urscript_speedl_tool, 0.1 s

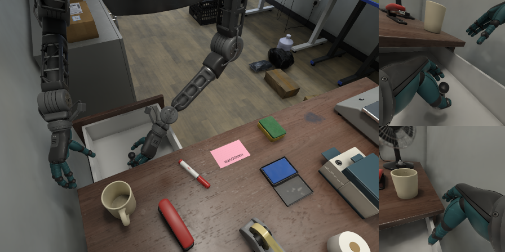R -321 634 321, 40 89 -20, -21 -12 -97, 96, tips 15 -12 123, 21 106 124, 4 106 125, -13 107 122. L -205 765 450, -74 66 -8, -9 1 100, 58, tips 15 -10 124, 24 -83 126, 7 -83 125, -10 -41 66. Camera 1405, 2 78 62, 100 -3 0

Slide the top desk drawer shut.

speedl(in_tool([0.000, 0.000, 0.000, 0.00, 0.00, 0.00]), a=5) # right
rq_move(0) # right
set_thumb([0.000, 0.000, 0.000]) # right
set_index([0.000, 0.000, 0.000]) # right
set_middle([0.000, 0.000, 0.000]) # right
set_ring([0.000, 0.000, 0.000]) # right
speedl(in_tool([0.048, 0.000, -0.145, 0.00, 0.00, 0.00]), a=5) # left
rq_move(100) # left
set_thumb([0.000, 0.000, 0.000]) # left
set_index([0.000, 0.000, 0.000]) # left
set_middle([0.000, 0.000, 0.000]) # left
set_ring([0.000, 0.000, 0.000]) # left
